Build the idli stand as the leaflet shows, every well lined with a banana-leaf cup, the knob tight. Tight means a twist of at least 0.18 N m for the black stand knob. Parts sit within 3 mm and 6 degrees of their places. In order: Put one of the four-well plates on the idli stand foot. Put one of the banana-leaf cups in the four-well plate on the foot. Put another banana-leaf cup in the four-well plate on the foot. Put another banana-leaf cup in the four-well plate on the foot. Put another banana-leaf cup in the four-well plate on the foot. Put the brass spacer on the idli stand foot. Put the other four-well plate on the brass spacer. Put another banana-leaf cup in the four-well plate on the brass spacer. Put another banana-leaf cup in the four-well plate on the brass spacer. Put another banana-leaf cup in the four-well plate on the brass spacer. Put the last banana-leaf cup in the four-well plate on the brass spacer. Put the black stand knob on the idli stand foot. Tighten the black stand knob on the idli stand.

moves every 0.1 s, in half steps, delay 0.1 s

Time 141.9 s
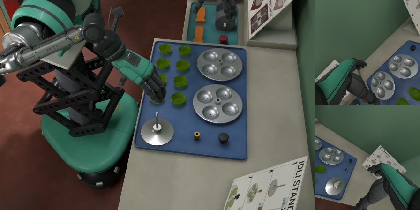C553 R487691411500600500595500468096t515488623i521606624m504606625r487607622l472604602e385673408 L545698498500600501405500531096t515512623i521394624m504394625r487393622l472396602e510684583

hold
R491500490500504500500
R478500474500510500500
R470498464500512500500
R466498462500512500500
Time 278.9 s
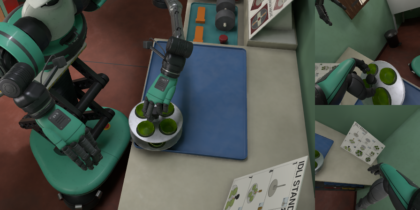C553 R450691365500600500585500447096t515488623i521606624m504606625r487607622l472604602e355683381 L497733427500600500554500584057t515489624i524417625m506417625r490460565l479461557e504694528

L505460539500468500500e508468558
L507474555500466500500t500501500e508472575
L509486562502464501500e504480578
L509490562502464501500l500500501e500484578
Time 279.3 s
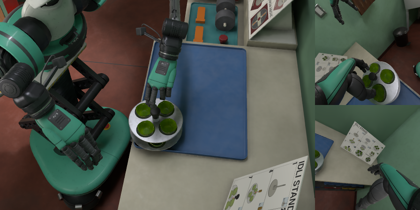C553 R450691365500600500585500447096t515488623i521606624m504606625r487607622l472604602e355683381 L498726434500600500535500594059t515490624i524416625m506416625r490460566l478461559e505689539

L509492562500466500500e496484572
L507492561500466500500
L509494562502464501500
L509492562502464501500
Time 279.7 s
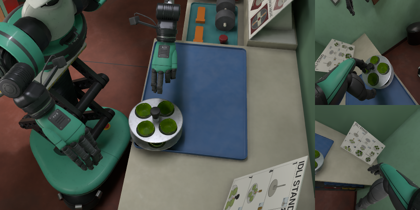C553 R450691365500600500585500447096t515488623i521606624m504606625r487607622l472604602e355683381 L500724448500600500509500600060t515491624i524416625m506416625r490460566l478461560e505686555

L509492562500466500500
L507492561500466500500
L506494552502472501500
L506496542502478501500
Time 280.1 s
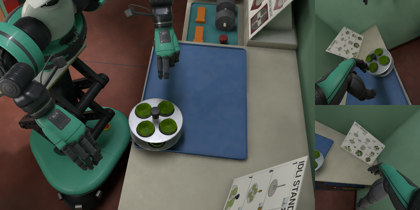C553 R450691365500600500585500447096t515488623i521606624m504606625r487607622l472604602e355683381 L502722462500600499482501598060t515491624i524416625m506416625r490460566l478461560e501684570

L503496523502486501500
Le497494507
L500500500
hold
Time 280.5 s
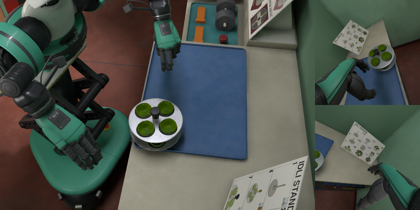C553 R450691365500600500585500447096t515488623i521606624m504606625r487607622l472604602e355683381 L502721467500600500471500596060t515491624i524416625m506416625r490460566l478461560e499684575

L500498500
hold
hold
L500498500
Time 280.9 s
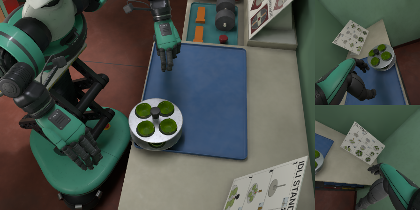C553 R450691365500600500585500447096t515488623i521606624m504606625r487607622l472604602e355683381 L502721467500600500471500596060t515491624i524416625m506416625r490460566l478461560e499684575

hold
hold
hold
hold
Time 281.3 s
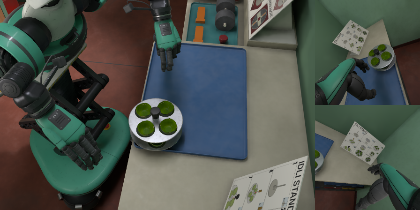C553 R450691365500600500585500447096t515488623i521606624m504606625r487607622l472604602e355683381 L503721467500600500471500596060t515491624i524416625m506416625r490460566l478461560e499684575

done
